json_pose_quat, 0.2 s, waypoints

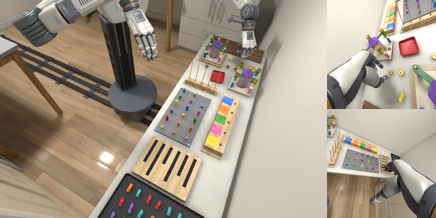R 504 -149 1088, 0 0 -100, 100 0 0, 96, tips 15 -12 123, 21 106 124, 4 106 125, -13 107 122, -28 104 102. L 635 392 889, 0 0 -100, -84 54 0, 14, tips 15 -26 124, 15 -68 125, 7 -43 74, -10 -41 65, -22 -39 59. Base. Camera 1014 -471 1517, -44 38 -81, 61 79 4
{"right": {"position": [0.504, -0.149, 1.088], "rotation": [0.000, -0.707, -0.707, 0.000], "gripper": 0.096, "thumb": [0.015, -0.012, 0.123], "index": [0.021, 0.106, 0.124], "middle": [0.004, 0.106, 0.125], "ring": [-0.013, 0.107, 0.122], "little": [-0.028, 0.104, 0.102]}, "left": {"position": [0.635, 0.392, 0.889], "rotation": [0.001, -0.478, 0.878, 0.000], "gripper": 0.014, "thumb": [0.015, -0.026, 0.124], "index": [0.015, -0.068, 0.125], "middle": [0.007, -0.043, 0.074], "ring": [-0.010, -0.041, 0.065], "little": [-0.022, -0.039, 0.059]}, "base": [0.000, 0.000, 0.000]}

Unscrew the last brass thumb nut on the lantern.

{"left": {"position": [0.615, 0.397, 0.913], "rotation": [0.001, -0.295, 0.956, 0.000], "gripper": 0.015, "thumb": [0.015, -0.026, 0.125], "index": [0.015, -0.067, 0.125], "ring": [-0.010, -0.040, 0.065], "little": [-0.021, -0.039, 0.059]}}
